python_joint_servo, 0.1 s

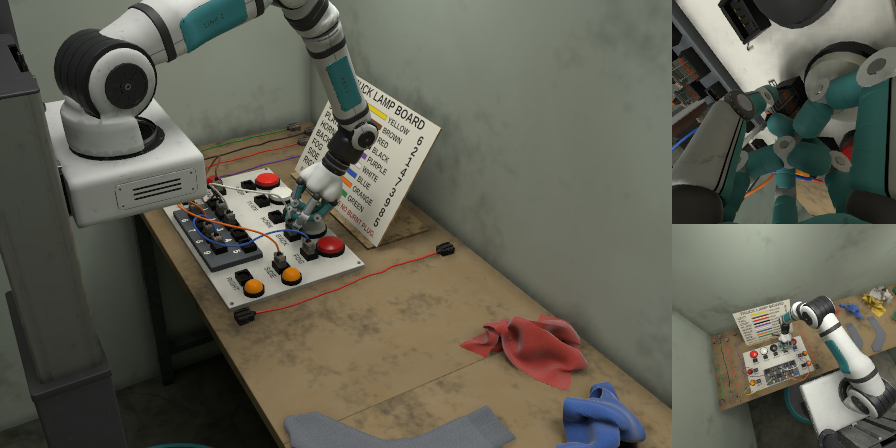R joints -15 69 87 19 57 87, 450 174 54, -55 13 -83, 0 -99 -16, 15, tips 0 -22 152, 25 -10 108, -4 -6 133, -8 16 144, 20 6 93. Torso joints 877. Base. Camera -124 -1027 894, 41 73 -54, 87 -49 1
arm.servo_j([-0.259, 1.200, 1.518, 0.330, 0.989, 1.522])
arm.gripper.move(0.015)
arm.move_thumb(0.000, -0.022, 0.152)
arm.move_index(0.025, -0.010, 0.108)
arm.move_middle(-0.004, -0.006, 0.133)
arm.move_ring(-0.008, 0.016, 0.144)
arm.move_little(0.020, 0.006, 0.093)
torso.move(0.877)
base.move(0.000, 0.000, 0.000)

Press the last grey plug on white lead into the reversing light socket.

arm.servo_j([-0.239, 1.214, 1.523, 0.370, 0.972, 1.453])
arm.gripper.move(0.000)
arm.move_thumb(0.000, -0.003, 0.143)
arm.move_ring(-0.001, -0.004, 0.133)
arm.move_little(0.019, 0.007, 0.094)
